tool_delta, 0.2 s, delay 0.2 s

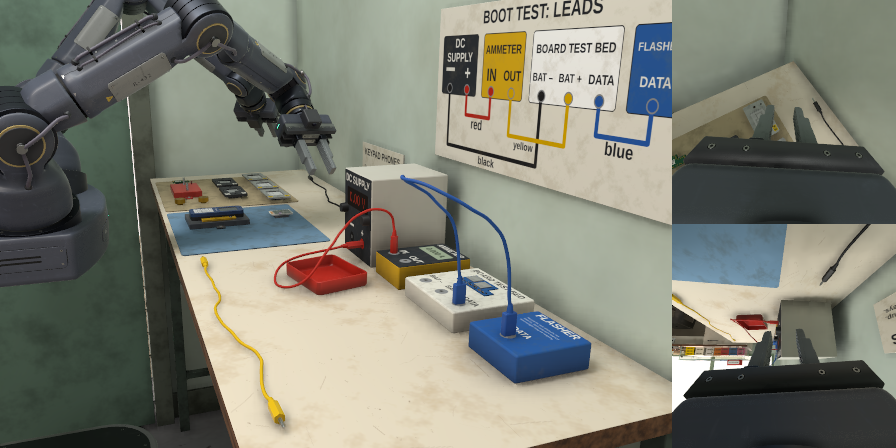R -29 208 1193, 35 67 -65, 86 5 51, 33. L -186 196 1686, 18 66 73, 97 2 -25, 27. Base. Camera 341, 0 26 97, 100 0 0

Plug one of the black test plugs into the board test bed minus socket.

R536565526495498500500 L482567558498502501500 B500500500
